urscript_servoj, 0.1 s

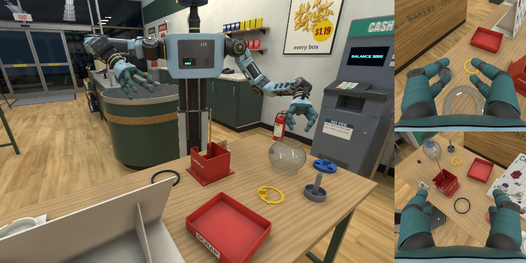R joints 55 99 -58 124 125 -48 43, 430 -259 390, 36 63 -68, 87 -50 0, 112, tips 19 -66 131, 19 66 131, -19 66 131, -19 -66 131. L joints 2 35 10 98 -111 57 -129, 565 340 251, 72 -42 -55, -50 -87 1, 37, tips 19 27 131, 19 -27 131, -19 -27 131, -19 27 131. Torso joints 805. Base. Camera 1190 -167 519, -91 14 -38, 16 99 -1
servoj([0.9661, 1.7192, -1.0118, 2.1674, 2.1808, -0.8429, 0.7530]) # right
rq_move(0) # right
set_thumb([0.019, -0.066, 0.131]) # right
set_index([0.019, 0.066, 0.131]) # right
set_middle([-0.019, 0.066, 0.131]) # right
set_ring([-0.019, -0.066, 0.131]) # right
servoj([0.0288, 0.6148, 0.1709, 1.7077, -1.9365, 0.9911, -2.2584]) # left
rq_move(170) # left
set_thumb([0.019, 0.027, 0.131]) # left
set_index([0.019, -0.027, 0.131]) # left
set_middle([-0.019, -0.027, 0.131]) # left
set_ring([-0.019, 0.027, 0.131]) # left
set_torso([0.805])
set_base([0.000, 0.000, 0.0000])

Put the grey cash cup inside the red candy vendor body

servoj([0.9660, 1.7189, -1.0125, 2.1665, 2.1825, -0.8429, 0.7508]) # right
servoj([0.1284, 0.5468, 0.0731, 1.5881, -2.2058, 0.8785, -2.0551]) # left
rq_move(169) # left
set_index([0.019, -0.028, 0.131]) # left
set_middle([-0.019, -0.028, 0.131]) # left
set_ring([-0.019, 0.028, 0.131]) # left
set_base([0.000, 0.000, -0.0002])
